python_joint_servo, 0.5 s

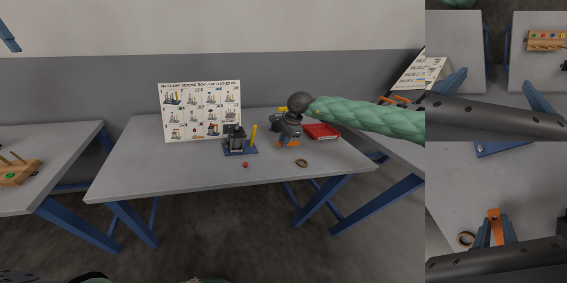R joints 91 57 -93 115 -91 87 -45, 696 -274 49, 0 0 -100, 97 23 0, 21. L joints 12 121 2 100 123 -99 10, 546 655 448, 0 0 -100, 0 100 0, 110. Torso joints 574. Base. Camera 144 10 502, 76 8 -65, 10 -99 0
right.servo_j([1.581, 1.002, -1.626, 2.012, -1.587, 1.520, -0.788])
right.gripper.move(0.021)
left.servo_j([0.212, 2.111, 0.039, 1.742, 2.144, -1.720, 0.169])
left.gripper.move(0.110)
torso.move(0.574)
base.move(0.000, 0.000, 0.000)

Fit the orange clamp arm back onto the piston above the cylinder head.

right.servo_j([1.670, 0.887, -1.575, 2.086, -1.483, 1.599, -0.600])
right.gripper.move(0.000)
left.servo_j([0.210, 2.110, 0.040, 1.742, 2.144, -1.720, 0.170])
